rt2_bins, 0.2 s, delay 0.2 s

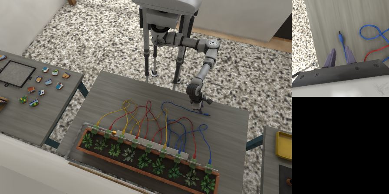R 612 411 57, -1 43 -90, 100 1 0, 30. Base. Camera 1179 252 1169, -42 -18 -89, -33 94 -3

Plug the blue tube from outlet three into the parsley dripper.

0 131 144 118 128 128 136 186 128 128 128
